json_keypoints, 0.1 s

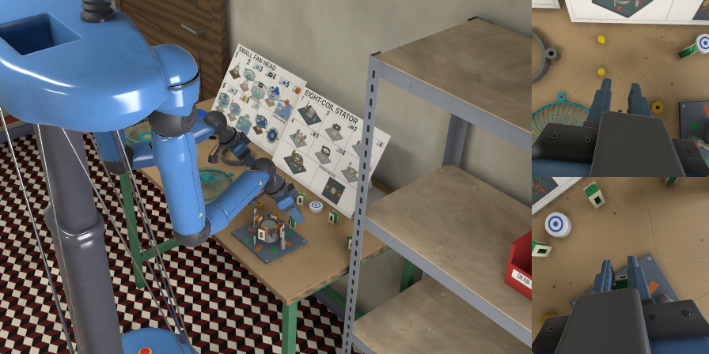R 521 -159 73, 46 -19 -87, -39 -92 -1, 21. L 550 120 117, 54 -11 -83, -20 -98 0, 26. Base. Camera -591 -1430 1403, 50 65 -57, 79 -61 0
{"right": {"points": [465.7, -136.8, 177.5, 528.9, -140.1, 73.5, 513.0, -178.1, 73.2]}, "left": {"points": [485.0, 133.3, 216.8, 545.3, 97.8, 116.5, 554.4, 143.2, 116.6]}, "base": [0.0, 0.0, 0.000]}

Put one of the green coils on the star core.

{"right": {"points": [458.7, -131.9, 173.2, 517.8, -144.9, 69.1, 510.0, -163.6, 68.9]}, "left": {"points": [485.4, 133.2, 216.8, 545.6, 97.7, 116.6, 554.7, 143.1, 116.7]}, "base": [0.0, 0.1, 0.000]}
